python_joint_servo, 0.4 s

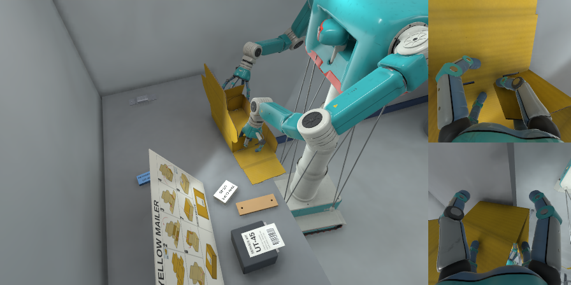R joints 2 27 -21 112 33 -65 -107, 419 -206 81, 49 39 -78, -69 72 -7, 126, tips 0 -68 124, 68 0 123, 0 73 123, -69 0 123. L joints 57 24 -86 85 45 -69 -45, 433 86 22, 25 2 -97, 59 79 17, 31, tips 0 1 120, 48 0 120, 0 -44 121, -13 0 125. Torso joints 672. Base. Camera 649 799 891, -7 -66 -75, -98 17 -6
right.servo_j([0.039, 0.476, -0.361, 1.960, 0.584, -1.132, -1.869])
right.gripper.move(0.126)
right.move_thumb(0.000, -0.068, 0.124)
right.move_index(0.068, 0.000, 0.123)
right.move_middle(0.000, 0.073, 0.123)
right.move_ring(-0.069, 0.000, 0.123)
left.servo_j([0.992, 0.413, -1.506, 1.488, 0.791, -1.208, -0.777])
left.gripper.move(0.031)
left.move_thumb(0.000, 0.001, 0.120)
left.move_index(0.048, 0.000, 0.120)
left.move_middle(0.000, -0.044, 0.121)
left.move_ring(-0.013, 0.000, 0.125)
torso.move(0.672)
base.move(0.000, 0.000, 0.000)

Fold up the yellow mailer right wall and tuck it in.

right.servo_j([0.123, 0.459, -0.415, 1.915, 0.613, -1.212, -1.911])
right.gripper.move(0.123)
right.move_thumb(0.000, -0.064, 0.123)
right.move_index(0.062, 0.000, 0.123)
right.move_middle(0.000, 0.071, 0.123)
right.move_ring(-0.061, 0.000, 0.123)
left.servo_j([0.969, 0.403, -1.527, 1.460, 0.744, -1.178, -0.761])
left.gripper.move(0.016)
left.move_thumb(0.000, -0.008, 0.113)
left.move_index(0.047, 0.000, 0.123)
left.move_middle(0.000, -0.047, 0.123)
left.move_ring(0.004, 0.000, 0.117)
